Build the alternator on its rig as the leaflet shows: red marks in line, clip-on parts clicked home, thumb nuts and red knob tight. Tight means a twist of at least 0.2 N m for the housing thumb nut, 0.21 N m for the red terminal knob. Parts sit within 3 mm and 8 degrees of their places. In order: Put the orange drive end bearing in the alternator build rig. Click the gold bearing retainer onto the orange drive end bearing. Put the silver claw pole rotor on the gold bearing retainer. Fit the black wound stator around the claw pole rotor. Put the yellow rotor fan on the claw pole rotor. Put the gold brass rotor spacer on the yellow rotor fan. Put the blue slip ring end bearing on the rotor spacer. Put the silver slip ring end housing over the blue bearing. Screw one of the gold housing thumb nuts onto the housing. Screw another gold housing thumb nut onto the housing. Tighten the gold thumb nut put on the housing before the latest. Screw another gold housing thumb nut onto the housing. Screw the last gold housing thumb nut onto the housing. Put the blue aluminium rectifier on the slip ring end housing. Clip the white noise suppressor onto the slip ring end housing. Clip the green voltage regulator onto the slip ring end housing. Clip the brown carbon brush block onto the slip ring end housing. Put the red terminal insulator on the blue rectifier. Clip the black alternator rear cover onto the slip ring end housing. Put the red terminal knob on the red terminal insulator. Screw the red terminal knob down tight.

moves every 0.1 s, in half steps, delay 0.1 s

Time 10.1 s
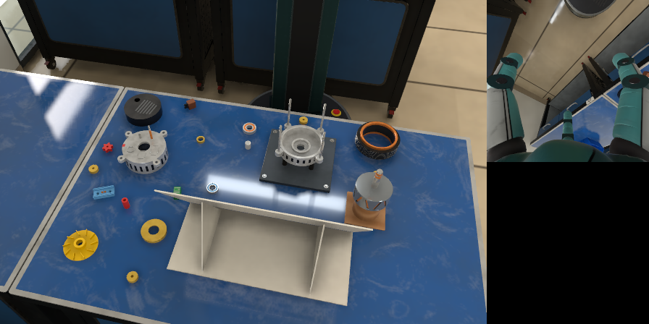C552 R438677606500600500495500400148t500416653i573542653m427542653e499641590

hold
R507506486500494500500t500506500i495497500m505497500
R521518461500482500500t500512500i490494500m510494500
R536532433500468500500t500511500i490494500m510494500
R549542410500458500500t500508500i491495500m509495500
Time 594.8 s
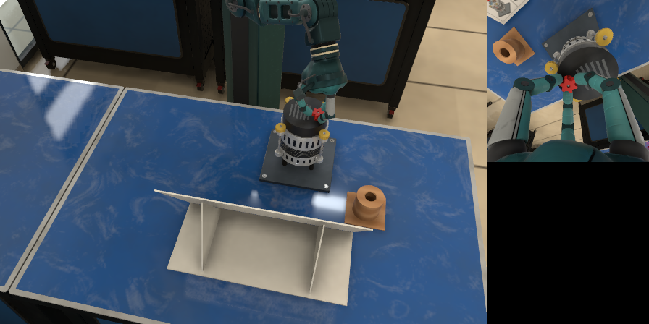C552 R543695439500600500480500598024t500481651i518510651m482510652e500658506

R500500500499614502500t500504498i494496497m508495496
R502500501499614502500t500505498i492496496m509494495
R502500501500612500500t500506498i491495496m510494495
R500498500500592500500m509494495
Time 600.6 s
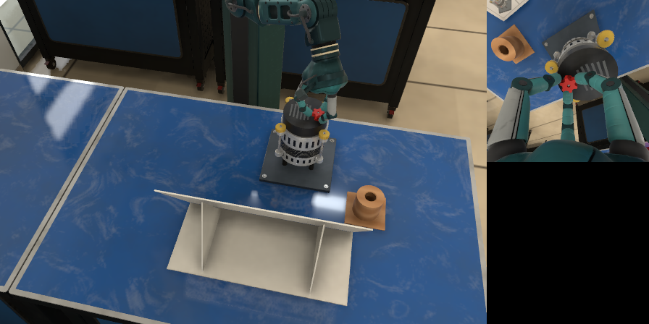C552 R543696439500600499464500593025t500480651i518511652m482510652e500658506

R498500499502586501500t500503499i493496497m508495496
R500500500500610500500i493496497
R500500500500614500500t500504498i492495496m510494495
R500500500499614502500
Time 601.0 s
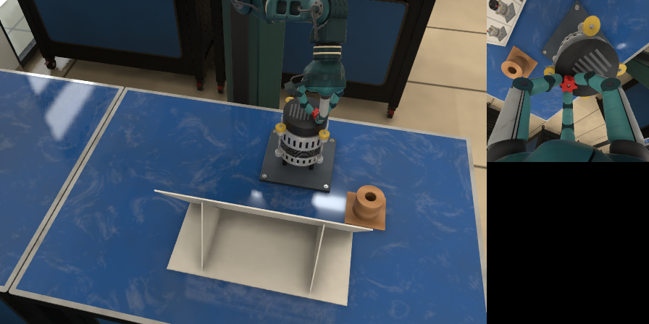C552 R543696439500600501512499599024t500480651i518510651m482510652e504655506

R500500500499612502500
R500498500499588502500t500504499
R500498500500560500500m509495496
R501498498500546500500t500503499i493496497m508496497
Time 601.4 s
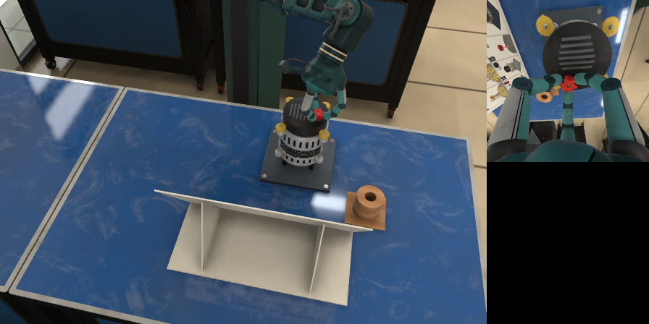C552 R543696439500600500577500563024t500480650i518510651m483510651e513642500

R501498498500542500500t500502500i495497498m506497498
R501500498500542500500t500502499i494497497
R500500500500532500500t500503499i492496497m508496497
R500498500500516500500i493496497m506497497
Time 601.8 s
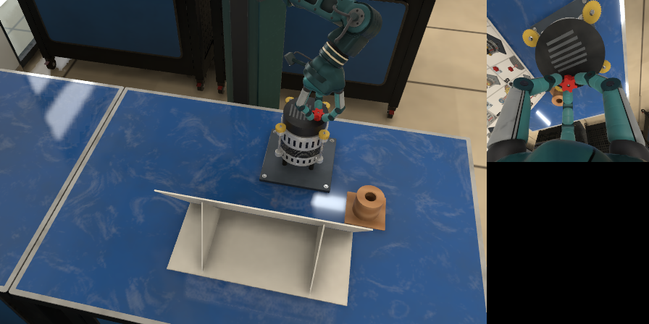C552 R543696439500600500594500535024t500480651i519511651m483510652e517629494

Rt500502499i494497497
hold
Rt500503499i493496497m507497497
Rt500502500i496498499m503498499
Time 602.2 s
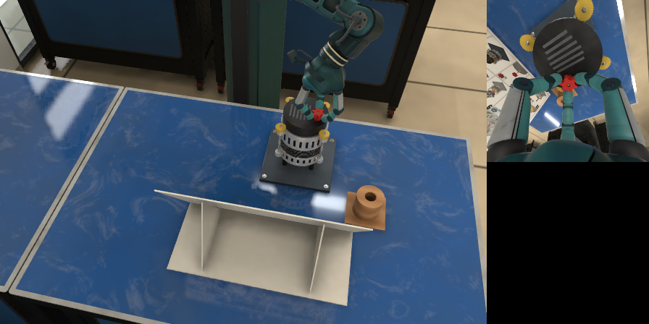C552 R543696439500600500596500529024t500480651i519511651m483510652e518625493

R500500500t500500501i500500501m501500500
R501500498500488500500t500499500i501500500m499500500
R503500499500470500500
R502502501500458500500
R499502502500454500500
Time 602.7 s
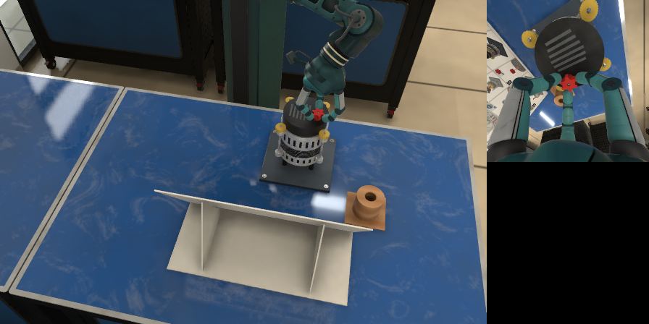C552 R543695439500600500592500538027t500478652i520512652m482510652e516630495

R497500501500452500500
R499500502500434500500
R500502500500408500500
R499502502500390500500
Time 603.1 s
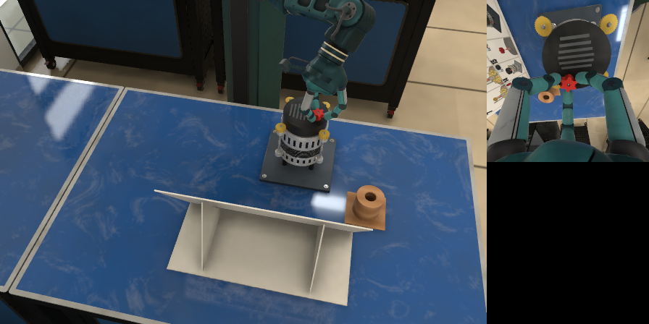C552 R543695439500600500576500565028t500478651i520512652m482511652e512643501

R497500501500386500500t500498501i501501501
R497500501500386500500i500500501
R498500499500388500500t500502499i496497498m505497498
R498500499498420499500t500507498i491495496m509495496
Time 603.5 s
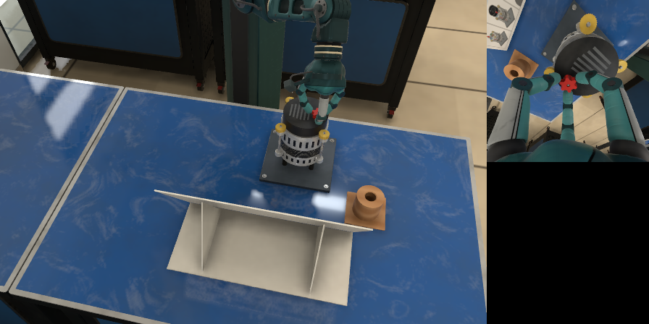C552 R543696439499600500508500600029t500477652i521512652m482511652e503656506

R498500499499466497500t500508497i490494495m511494495
R498500499501526498500
R498500499503578499500
R498500499502606501500
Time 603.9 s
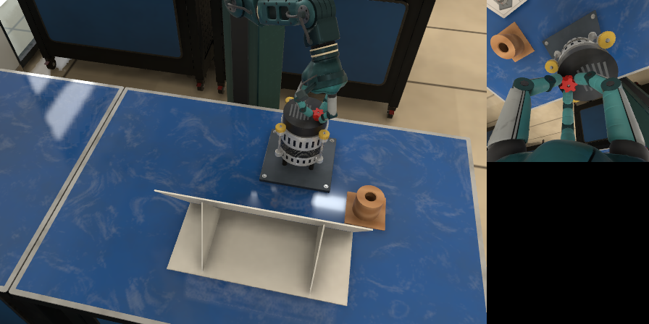C552 R543696439500600500464500593024t500481651i518511651m483510652e500658506

R500500500499614502500
R500498500499614502500t500504498
R500498500500614500500
R500498500500594500500
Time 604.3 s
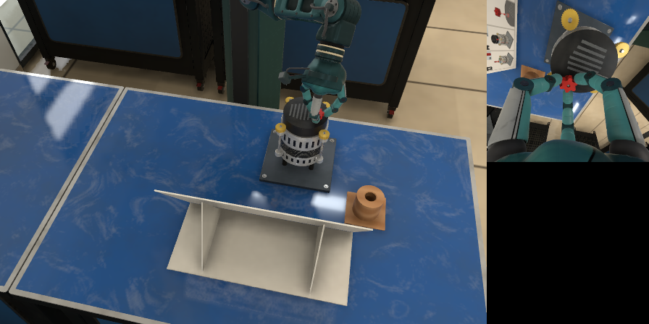C552 R543696439500600500548500588024t500480651i518511651m483510652e509650503

R500498500499564502500
R500498500500546500500
R500498500500542500500t500503499i494497498m507496497
R501498498500540500500t500502499i495497498m506497497
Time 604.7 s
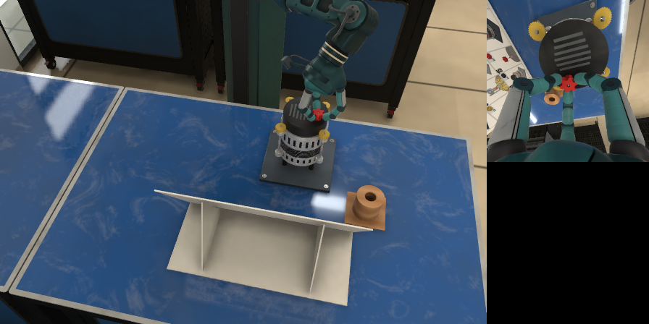C552 R543696439500600500584500554024t500480651i518511651m483510652e514637498

R500498500500536500500i497498499m504498499
Rt500501500i499499500m501500500
R500500500500500500500t500499500i500500499m499500500
R501500498500478500500
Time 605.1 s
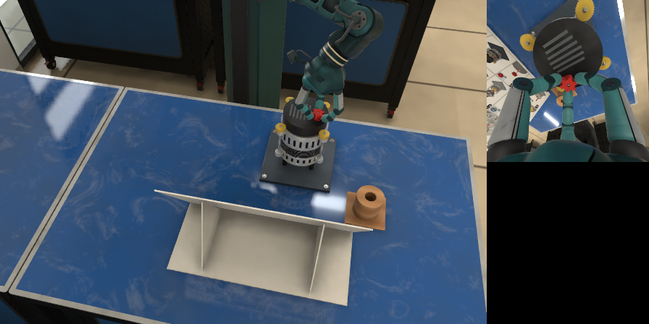C552 R543696439500600500596500529025t500480651i519511652m482510652e517626493

R502500501500462500500i499500499
R499500502500454500500
R499500502500452500500t500501500
R500502500500444500500
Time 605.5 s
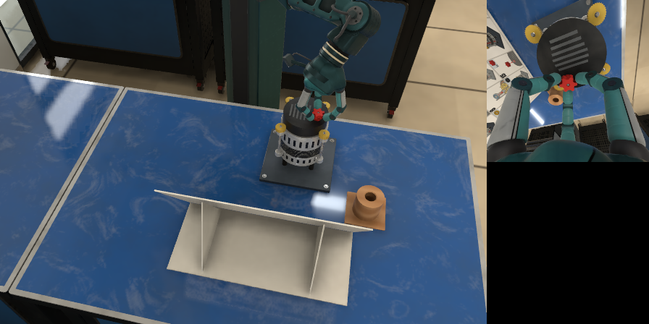C552 R543695439500600500586500550027t500478651i520512651m482510652e515637497

R500502500500418500500
R500500500500396500500t500502499i498499500
R497500501500388500500
R497500501500386500500t500498501i502501501m503499501
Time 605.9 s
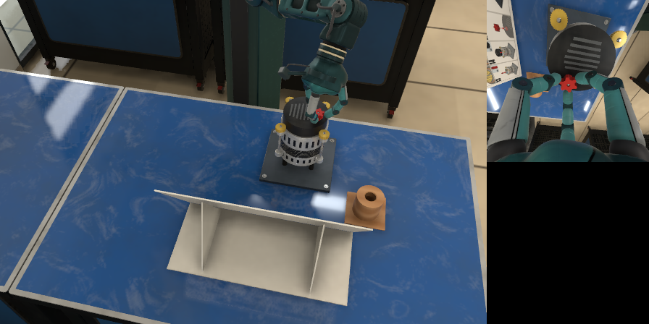C552 R544696439500600500545500589027t500479651i520512651m482510652e509650504

R497500501500386500500t500500501i498499499m503498499
R498500499498404499500t500504499i494497498m507496497
R498500499498446499500t500508497i490494496m510494494
R498500499500500500500t500506497
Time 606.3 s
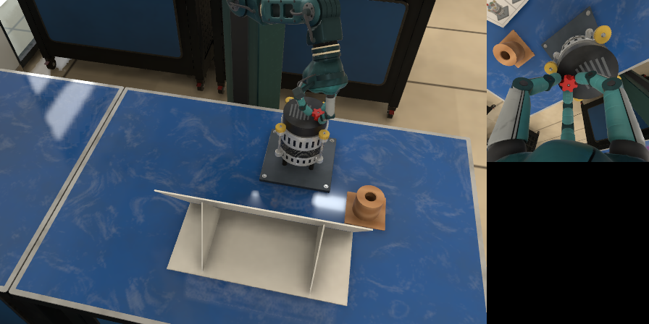C552 R544695439499600500476500597027t500478652i520511652m482510653e500658506

R498500499503560499500
R498500499503598499500t500503499i494496497m508495496
R498500499500614500500t500502499i495497498m507496497
R500500500499614502500t500503499i494497497m508496496
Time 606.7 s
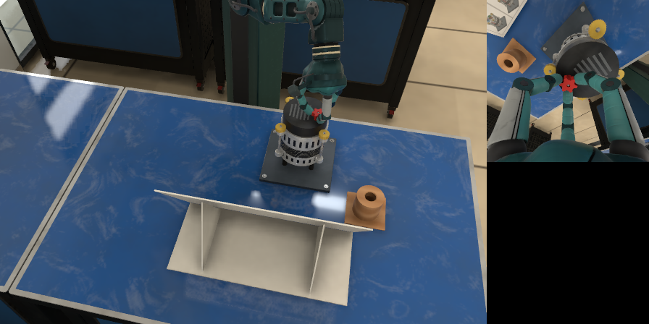C552 R543696439500600501499499600024t500480651i518511651m483510652e503656506

R500500500499614502500t500504498i492496497m509495496
R500500500499604502500t500505498i492496496
R498498499499576502500
R500498500500552500500
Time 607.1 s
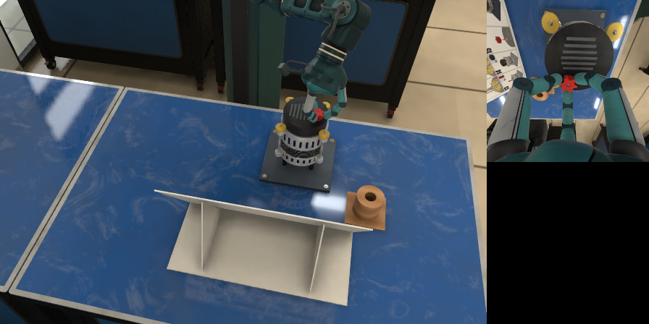C552 R543696439500600500572500569024t500480651i518511651m483510652e512643501

R500498500500542500500t500502499i495498498m506497497
R500498500500542500500
R500500500500540500500
R500498500501528498500
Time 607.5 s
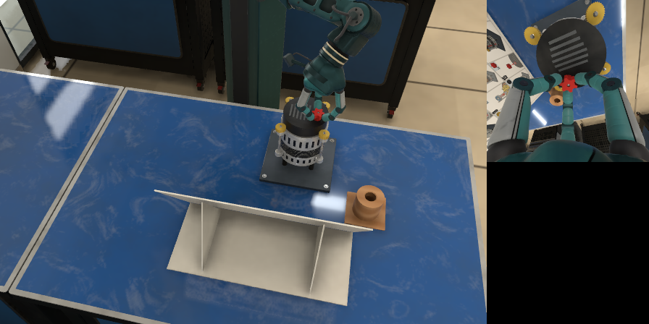C552 R543696439500600500590501544024t500480651i519511651m483510652e516632496

hold
R500498500500502500500
Rm505497498
Ri494497498
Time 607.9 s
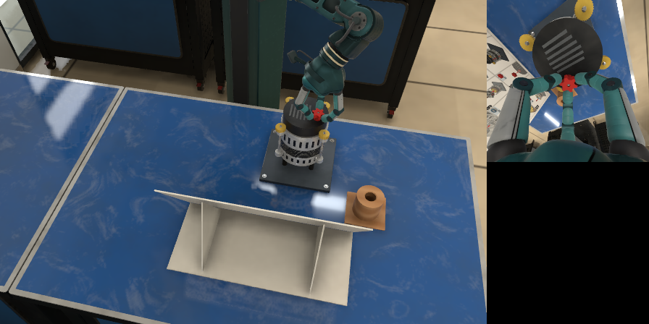C552 R543696439500600500596500528024t500480651i519511651m483510651e518624493

Ri495498498
Rt500501500i498499499m502499499
R500500500500498500500t500499500i501500500m499500500
R500500500500484500500
R500500500500466500500
R499502502500456500500
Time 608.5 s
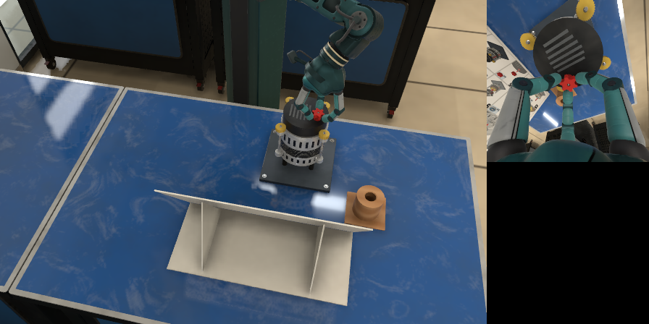C552 R543695439500600500594500533027t500479651i520512652m482510652e517627494

R499500502500454500500
R499500502500450500500t500501500
R500502500500428500500
R500502500500404500500i498499500
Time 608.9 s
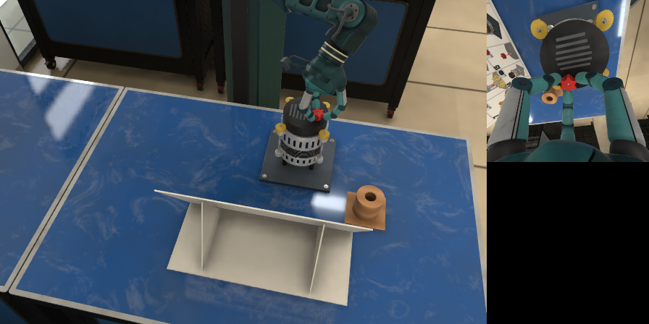C552 R543695439500600500578500562028t500478651i520512652m482511652e513641499

R499500502500390500500
R497500501500386500500t500498501i501501501m501500501
R497500501500386500500t500499501i499500500m501499500
R498500499498390499500t500503499i495497498m505497498
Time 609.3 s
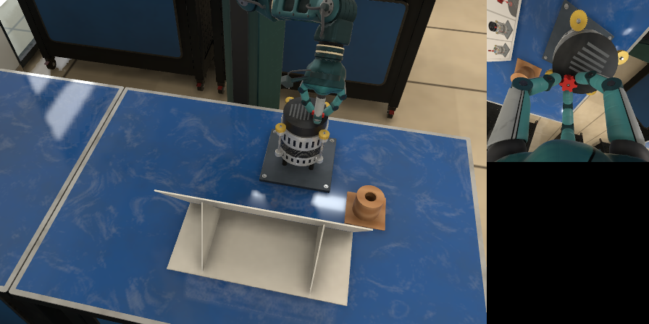C552 R543696439499600501514499599027t500478652i520512652m482511652e505654505

R498500499498428499500t500507497i491495496m510494495
R498500499501478498500t500507497i490494496m510494495
R498500499501538498500
R498500499500586500500t500504499i493496497m508495496
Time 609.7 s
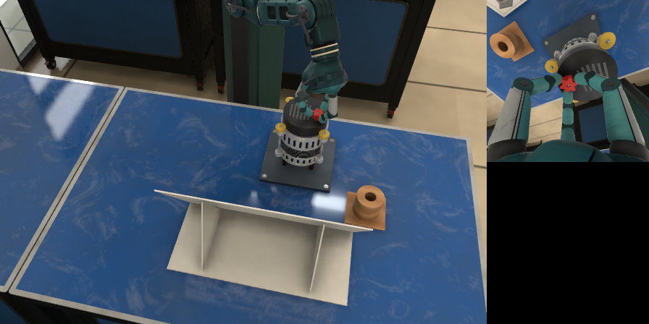C552 R543696439500600499463500593024t500480651i518511651m483510652e500658506

R500500500500610500500t500503499i495497498m507496497
R500500500500614500500i494496497m508495496
R500500500502614501500t500505498i492496496m509495495
R500500500502612501500m510494495
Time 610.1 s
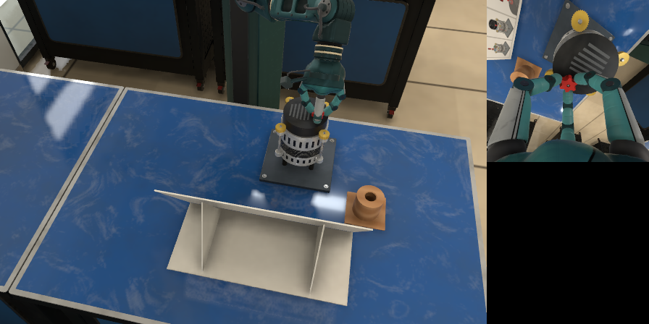C552 R543696439501600500532500595024t500480651i518511652m483510652e507652505

R500498500499588502500
R500498500499558502500m509495496
R500498500500544500500t500504498i493496497m507496496
R500500500500540500500t500502499i495497498m506497498
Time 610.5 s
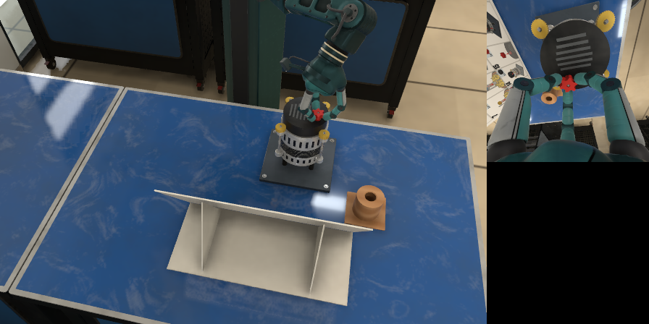C552 R543696439500600500583500556024t500480651i518511651m483510652e514639499

R501500498500540500500
R500498500500534500500i497498499m504498499
R500498500500518500500t500501500i499500500m501500500
R500500500500498500500t500499500i500500499m499500500
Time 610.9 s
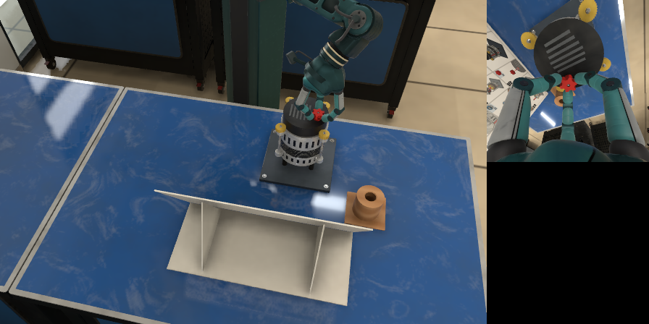C552 R543696439500600500595500531025t500480651i519511652m483510652e517626494

R500500500500476500500i500500499
R500500500500460500500
R500500500500454500500i499500500
R499500502500454500500
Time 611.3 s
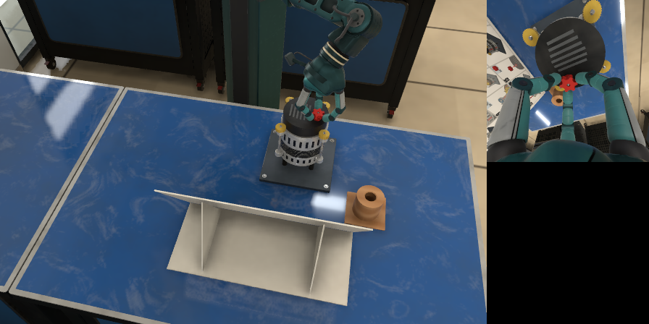C552 R543696439500600500592500540027t500479651i520512651m482510652e516633496

R499502502500446500500
R500502500500420500500
R500500500500396500500
R497500501500386500500i498499500
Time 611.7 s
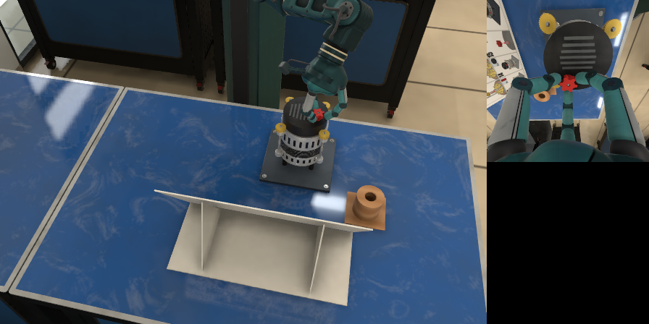C552 R543696439500600500570500572027t500478651i520512652m482511652e511646502

R497500501500386500500t500498501i501501501m503498500
R498500499500386500500t500501500i497498499m504498499
R498500499498404499500t500505498i493496497m508496496
R498500499499446497500t500507497i490494495m511494494
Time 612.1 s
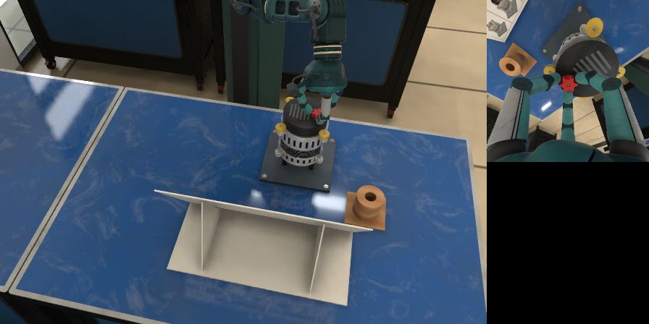C552 R543696439499600500485500599028t500478652i520512652m482510653e502657506

R498500499501502498500
R498500499503560499500
R498500499502598501500t500503499i493496497m508495496
R498500499500612500500t500504499m509495496
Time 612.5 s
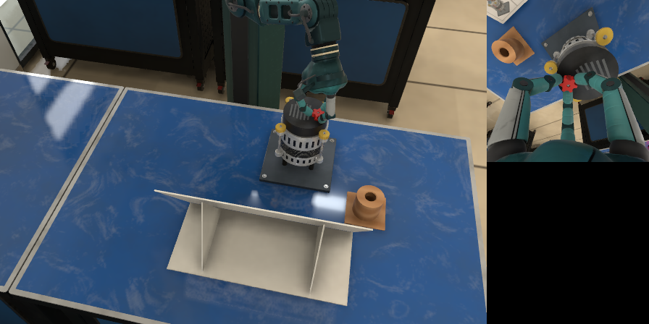C552 R543696439500600500480500598024t500480651i518511651m483510652e501657506

R500500500499614502500t500505498i492495496m510494495
R500500500499614502500
R500498500499602502500
R500498500500576500500
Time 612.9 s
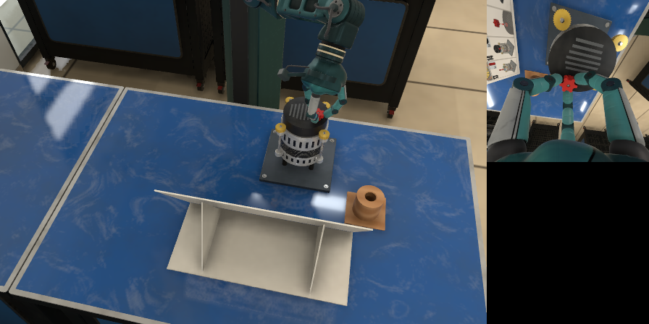C552 R543696439500600500558500581024t500480651i518511651m483510652e510647502

R500498500500552500500
R500498500500542500500t500502499i495497498m506497497
R500498500500540500500
R501500498500540500500
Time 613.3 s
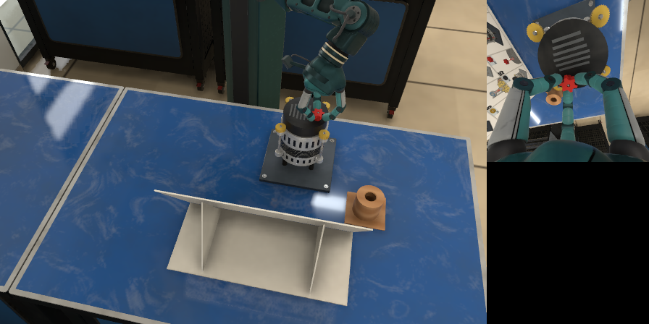C552 R543696439500600500586500551024t500480651i519511651m483510652e515636497

R500498500500528500500
R500498500500512500500i494497498
hold
Rm506497498
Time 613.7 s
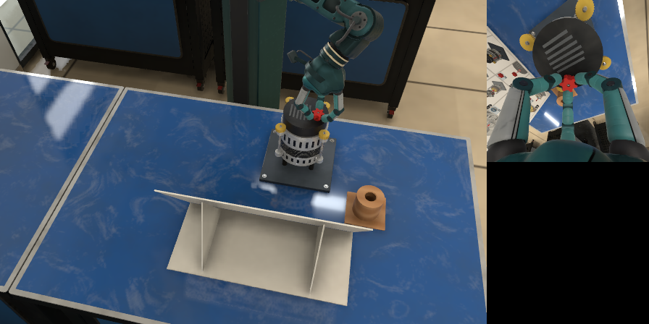C552 R543696439500600500596500529025t500480651i519511651m483510651e518624493

Ri495497498m505497498
Rt500501500i498499499m502499499
Rt500499500i501500500m500500499
R500500500500486500500
R500500500501468498500
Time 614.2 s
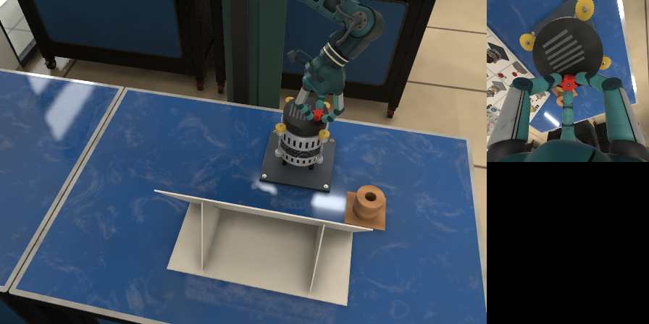C552 R543696439500600500595500530027t500479651i520512652m482510652e518624493

R499502502500458500500
R499500502500456500500m500500501
R499500502500454500500
R499500502500434500500t500501500
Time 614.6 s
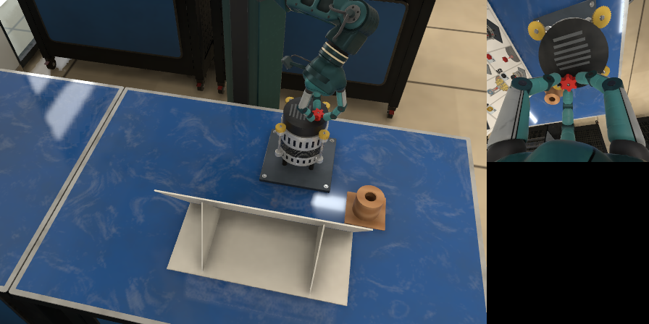C552 R543696439500600500584500553027t500478651i520512652m482510651e514638498

R500502500500408500500i499499500
R499502502500390500500
R497500501500386500500t500497501i501501500
R497500501500386500500t500499501i499499500m502499500
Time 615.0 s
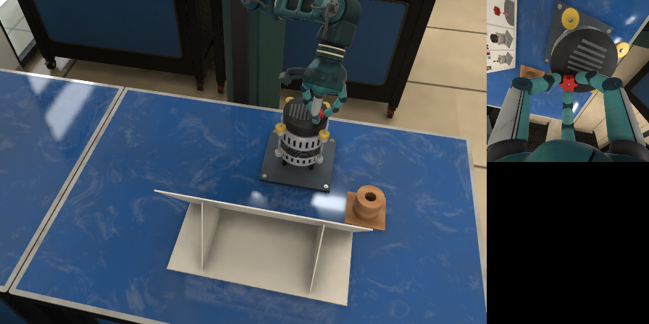C552 R544696439500600501528500596027t500478651i520512652m482510652e508651504

R498500499500388500500t500503499i495497498m506497497
R498500499498420499500t500507497i490494496m510494495
Rt500507497m511494494
R498500499501526498500i491495496
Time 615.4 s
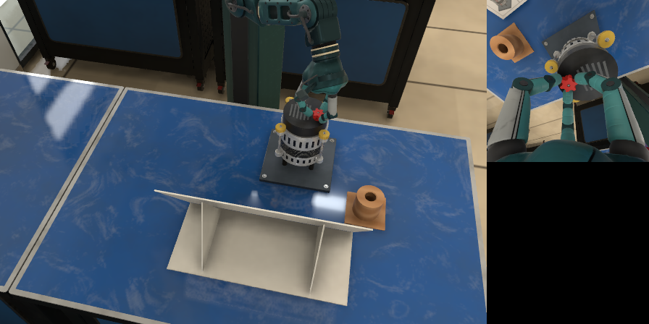C552 R543696439499600499463500593024t500480651i519511651m483510652e500658506

R498500499503578499500
R498500499500606500500t500504499i492496497m510494496
R498500499499614502500
R500500500499614502500i491495496m510494495
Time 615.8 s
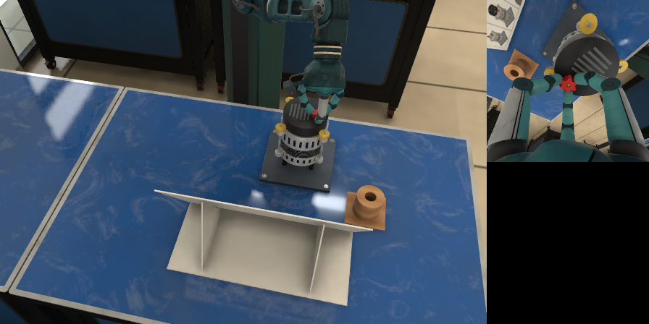C552 R543696439500600500518500598024t500480651i518511651m483510652e504655506

R500500500500614500500t500505498
R500500500500592500500
R498498499499564502500
R500498500500546500500t500504498i492496496
